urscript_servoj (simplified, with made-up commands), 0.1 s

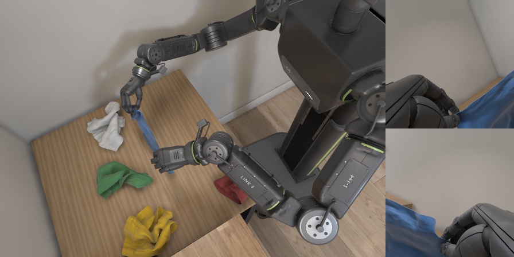R joints 34 36 -19 94 71 -50 3, 623 -183 1064, 23 57 -79, 88 23 42, 0, tips 14 38 102, 19 49 106, 5 48 105, -11 43 103, -24 44 92. L joints 53 31 -55 110 21 -61 64, 597 28 1086, 36 -37 -85, -91 8 -42, 0, tips 14 -38 102, 18 -49 106, 3 -45 104, -11 -42 102, -23 -44 92. Torso joints 793. Base. Camera 567 368 1802, -11 -48 -87, -92 38 -9
right: servoj([0.5875, 0.6317, -0.3240, 1.6320, 1.2345, -0.8800, 0.0587])
right: rq_move(255)
right: set_thumb([0.014, 0.038, 0.102])
right: set_index([0.019, 0.049, 0.106])
right: set_middle([0.005, 0.048, 0.105])
right: set_ring([-0.011, 0.043, 0.103])
right: set_little([-0.024, 0.044, 0.092])
left: servoj([0.9226, 0.5454, -0.9597, 1.9153, 0.3655, -1.0697, 1.1173])
left: rq_move(255)
left: set_thumb([0.014, -0.038, 0.102])
left: set_index([0.018, -0.049, 0.106])
left: set_middle([0.003, -0.045, 0.104])
left: set_ring([-0.011, -0.042, 0.102])
left: set_little([-0.023, -0.044, 0.092])
set_torso([0.793])
set_base([0.000, 0.000, 0.0000])

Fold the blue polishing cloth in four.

right: set_thumb([0.018, 0.066, 0.084])
right: set_index([0.017, 0.028, 0.096])
right: set_middle([0.004, 0.039, 0.100])
right: set_ring([-0.011, 0.043, 0.102])
right: set_little([-0.023, 0.044, 0.092])
left: set_thumb([0.015, -0.052, 0.095])
left: set_index([0.017, -0.036, 0.101])
left: set_middle([0.004, -0.042, 0.103])
set_base([0.000, 0.000, -0.0001])
